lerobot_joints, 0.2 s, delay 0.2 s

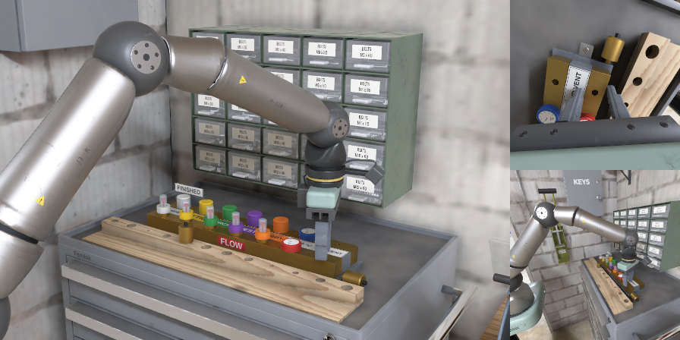R joints 10 38 -14 80 10 63 45, 606 -193 46, 0 0 -100, -94 -34 0, 37. Torso joints 537. Camera -329 -656 493, 81 52 -28, 54 -84 0
{"j1.pos": 9.8, "j2.pos": 37.8, "j3.pos": -14.1, "j4.pos": 80.0, "j5.pos": 9.6, "j6.pos": 63.1, "j7.pos": 44.6, "grip.pos": 34, "t1.pos": 537.4}

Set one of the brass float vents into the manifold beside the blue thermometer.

{"j1.pos": 16.7, "j2.pos": 37.0, "j3.pos": -3.4, "j4.pos": 80.2, "j5.pos": 2.2, "j6.pos": 62.4, "j7.pos": 1.4, "grip.pos": 34, "t1.pos": 537.4}
